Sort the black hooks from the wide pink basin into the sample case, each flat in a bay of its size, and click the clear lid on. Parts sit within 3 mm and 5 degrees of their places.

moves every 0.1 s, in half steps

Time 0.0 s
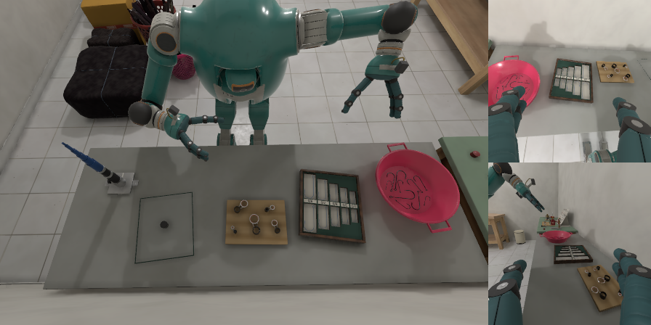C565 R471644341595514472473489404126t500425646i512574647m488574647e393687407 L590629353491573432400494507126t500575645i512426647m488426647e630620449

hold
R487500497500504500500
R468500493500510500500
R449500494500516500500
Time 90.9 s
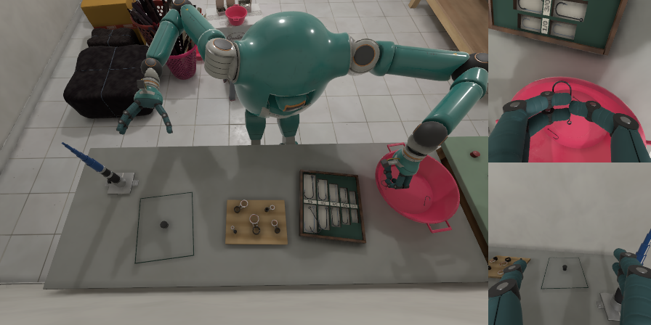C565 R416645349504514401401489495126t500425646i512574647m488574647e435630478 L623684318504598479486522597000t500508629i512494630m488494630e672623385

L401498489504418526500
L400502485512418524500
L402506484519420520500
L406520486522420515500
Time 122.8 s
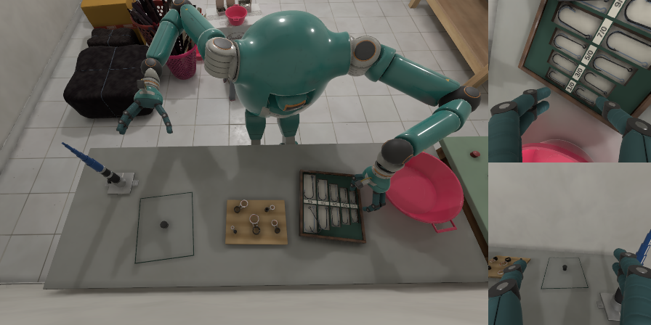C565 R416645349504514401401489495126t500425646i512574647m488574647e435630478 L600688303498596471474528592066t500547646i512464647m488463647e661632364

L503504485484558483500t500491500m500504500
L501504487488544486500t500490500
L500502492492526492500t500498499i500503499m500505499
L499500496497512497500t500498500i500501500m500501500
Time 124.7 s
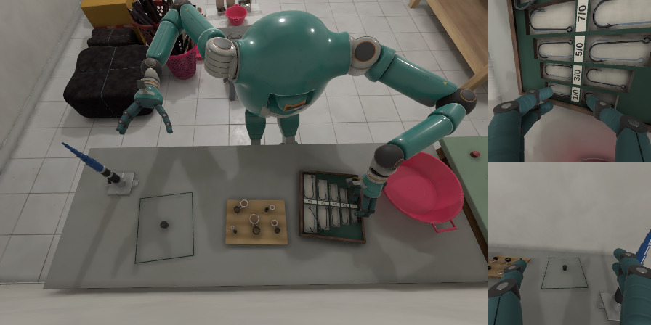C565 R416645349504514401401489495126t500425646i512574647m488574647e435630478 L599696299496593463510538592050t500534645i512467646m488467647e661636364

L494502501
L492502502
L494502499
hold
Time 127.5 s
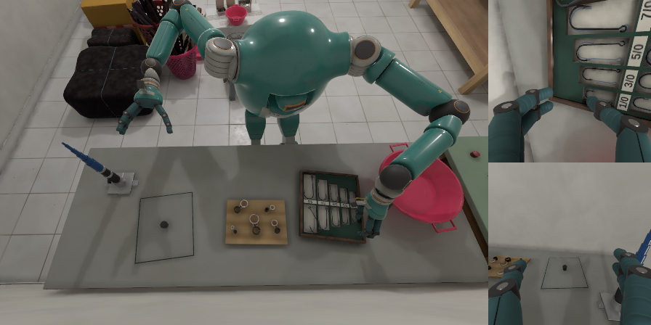C565 R416646349504514401401489495126t500425646i512574647m488574647e435630478 L597694281496593463510538592050t500534645i512467646m488467647e653637355

L500520500
L500514500
L498508500
L496504501
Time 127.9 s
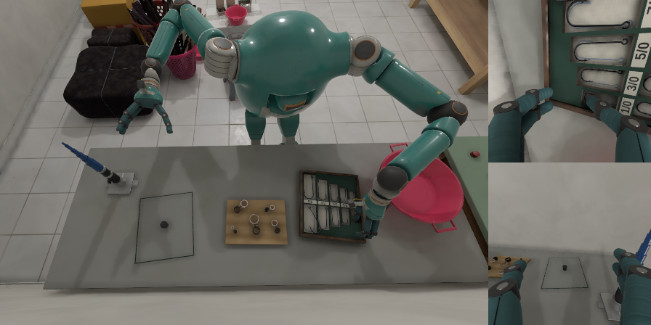C565 R416645349504514401401489495126t500425646i512574647m488574647e435630478 L597696281496592462510538592050t500534645i512467646m488467647e653638355

L494502501
L494502501
hold
hold
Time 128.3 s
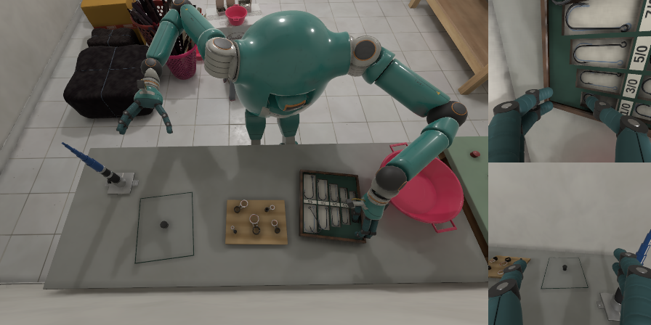C565 R416645349504514401401489495126t500425646i512574647m488574647e435630478 L596697282496592462510538592049t500533645i512467646m488467647e653638355

L500496500t500501501
L500488500
L504474499
L508468500
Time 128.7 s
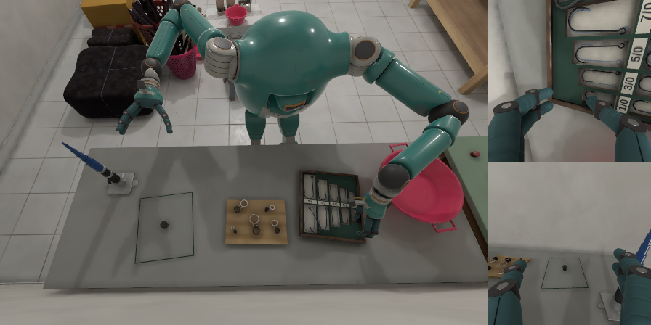C565 R416645349504514401401489495126t500425646i512574647m488574647e435630478 L596693282496592462510538592050t500534646i512467646m488467647e653637355

L511470502
L511478504
L507488502
hold
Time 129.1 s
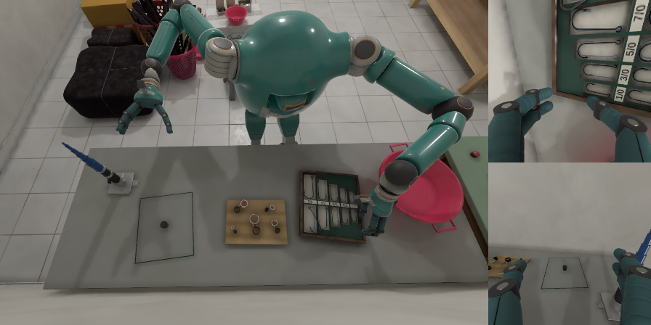C565 R416645349504514401401489495126t500425646i512574647m488574647e435630478 L598689282496592462510538592050t500534646i512467646m488467647e655635356

hold
hold
L485498499
L465494498
L437494496e465500465
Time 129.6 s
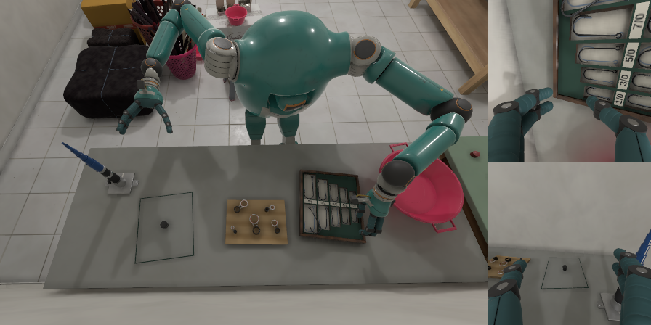C565 R416645349504514401401489495126t500425646i512574647m488574647e435630478 L594688282496592462510538592050t500534646i512467646m488467647e653635354

L416496493
L406498494
L402500495
L402500495
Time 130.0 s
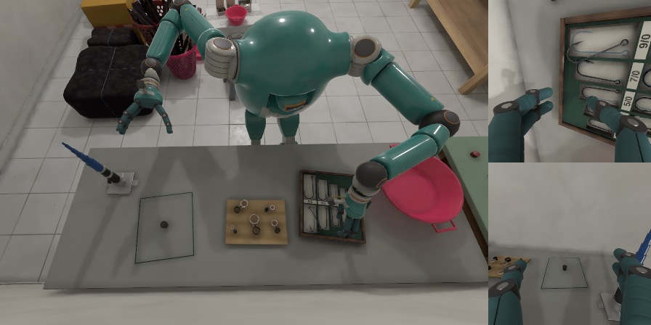C565 R416645349504514401401489495126t500425646i512574647m488574647e435630478 L575688281496592462510538592050t500534646i512467646m488467647e640637343

L410502495e431504461
L431504496e446500472
L456506496
L479506499
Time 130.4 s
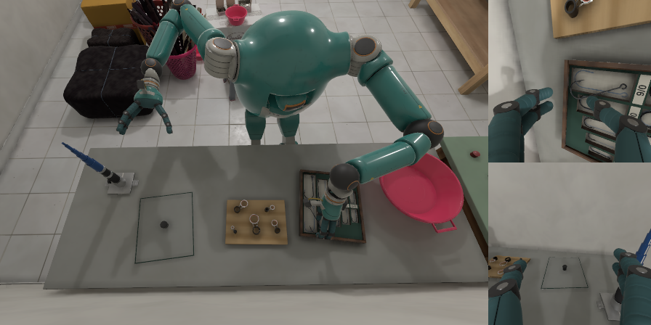C565 R416646349504514401401489495126t500425646i512574647m488574647e435630478 L559689280496593462510538592050t500534646i512467646m488467647e627638337

hold
L500500500
hold
L501500498
L507500486
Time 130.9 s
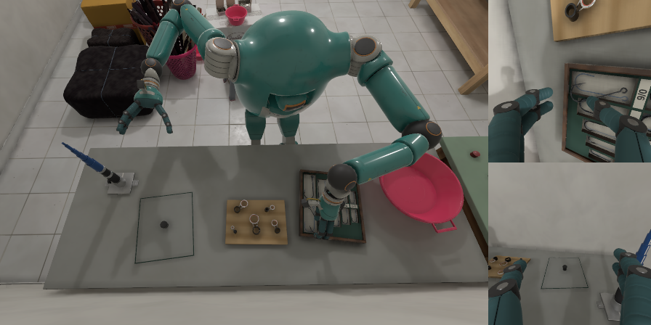C565 R416645349504514401401489495126t500425646i512574647m488574647e435630478 L558689280496592462510538592050t500534646i512467646m488467647e627638337

L512502474
L517502467
L518504463
L519506460
